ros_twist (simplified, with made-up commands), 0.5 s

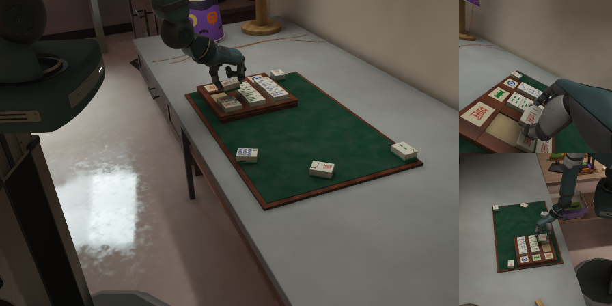R 412 322 951, 1 33 -94, 94 33 13, 25, tips 15 19 124, 15 74 125, 7 44 64. Base. Camera 489 -762 1412, -7 84 -53, 100 5 -6

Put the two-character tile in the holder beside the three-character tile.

twist: {linear: {x: -0.039, y: 0.020, z: -0.014}, angular: {x: 0.00, y: -0.03, z: 0.11}}
gripper: {position: 0.010}
thumb: {thumb_x: 0.000, thumb_y: 0.000, thumb_z: 0.000}
index: {index_x: 0.000, index_y: 0.000, index_z: 0.000}
middle: {middle_x: 0.000, middle_y: 0.002, middle_z: -0.001}
cmd_vel: {linear: {x: 0.000, y: 0.000}, angular: {z: 0.000}}
